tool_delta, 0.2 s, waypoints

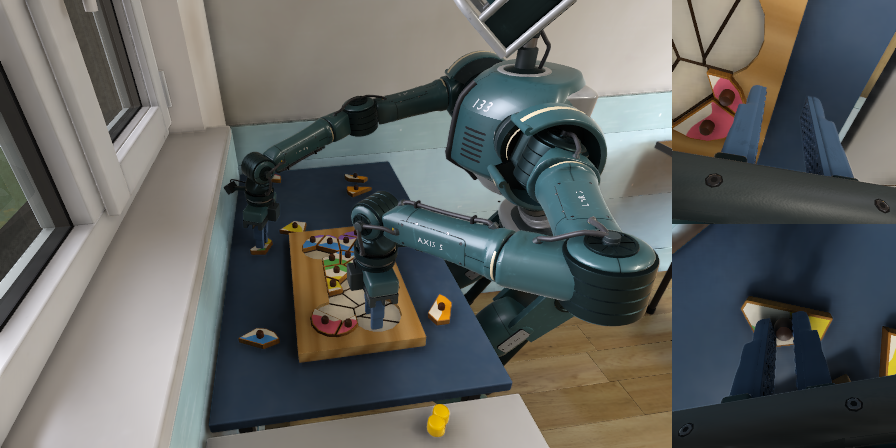R -213 629 892, -10 99 2, 20 0 98, 15. L 48 552 546, -1 100 0, 19 0 -98, 28. Base. Camera 656, -2 55 84, 100 4 0

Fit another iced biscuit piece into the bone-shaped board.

R500500502500500500496 B500500500
